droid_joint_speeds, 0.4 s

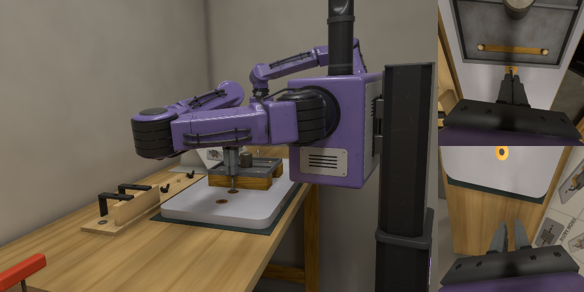R joints 163 55 14 107 -32 -90 107, 460 -381 145, 0 1 -100, 85 52 0, 18. L joints 86 42 100 132 -46 -121 -136, 332 88 92, 0 1 -100, -100 -4 0, 6. Torso joints 704. Base. Camera -186 945 363, 54 -82 -20, -84 -54 -6

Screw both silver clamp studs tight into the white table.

[0.00, 0.00, 0.00, 0.00, 0.00, 0.00, 0.00, 0.81, -0.15, -0.03, 0.14, 0.01, 0.02, -0.15, -0.68, 1.00, 0.000, 0.000, 0.000, 0.000]
